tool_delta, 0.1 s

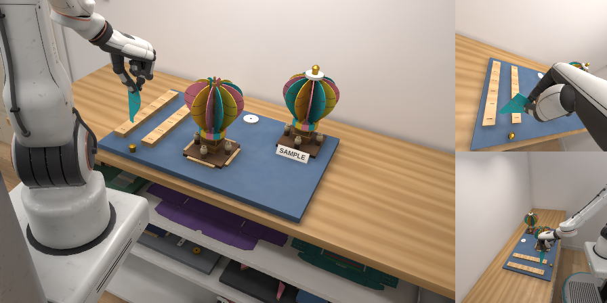R -235 549 1048, 2 100 8, 80 -6 59, 0, tips 21 57 176, 23 76 178, 9 64 89, -14 61 79, -31 60 72. Base. Camera 1613, 3 59 81, 100 -5 0

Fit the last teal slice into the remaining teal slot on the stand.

R481508492500497533500t501508497i501492497m500500500r500501500l501500500 B500500500
